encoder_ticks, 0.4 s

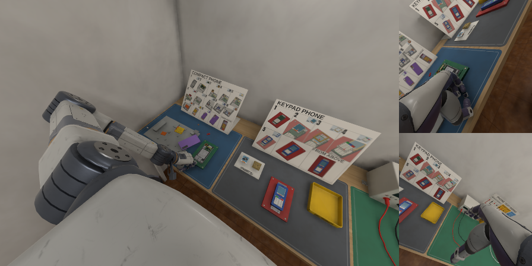R joints -9 77 45 125 -98 94 -155, 405 -425 1266, 0 0 -100, 100 0 0, 96, tips 15 -12 123, 21 106 124, 4 106 125, -13 107 122, -28 104 102. L joints 31 80 -91 121 -8 -26 75, 322 302 849, 0 0 -100, -89 45 1, 8, tips 18 -30 106, 18 -63 108, 7 -44 74, -10 -40 66, -21 -39 59. Torso joints 833. Head 39 50. Camera 110 48 1540, 50 40 -77, 62 -78 0
1941,2923,2563,3471,929,3113,289,96,15,-12,123,21,106,124,4,106,125,-13,107,122,-28,104,102,2396,2959,1016,3427,1954,1754,2897,8,18,-30,106,18,-63,108,7,-44,74,-10,-40,66,-21,-39,59,833,2487,2617

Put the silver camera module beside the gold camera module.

1941,2923,2563,3471,928,3114,289,96,15,-12,123,21,106,124,4,106,125,-13,107,122,-28,104,102,2396,2959,1016,3427,1954,1753,2896,1,18,-35,106,19,-58,108,7,-44,74,-10,-40,65,-21,-40,59,833,2486,2617
